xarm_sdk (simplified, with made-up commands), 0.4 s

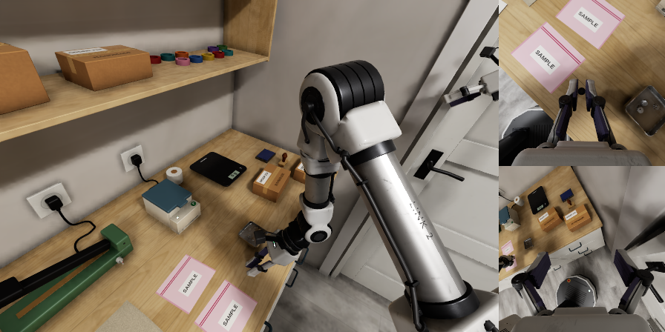R 590 -226 451, 52 43 -73, 37 -89 -26, 96. L 371 418 65, 4 60 -80, 100 -5 1, 12. Camera 78 554 659, 76 -24 -61, -23 -97 9
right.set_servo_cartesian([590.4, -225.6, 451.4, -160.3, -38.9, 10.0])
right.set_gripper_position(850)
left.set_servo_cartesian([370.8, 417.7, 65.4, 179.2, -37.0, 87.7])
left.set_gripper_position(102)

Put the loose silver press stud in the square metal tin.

right.set_servo_cartesian([591.3, -226.2, 450.9, -160.3, -39.0, 10.0])
left.set_servo_cartesian([421.7, 399.3, 86.8, 179.1, -39.4, 70.0])
left.set_gripper_position(62)
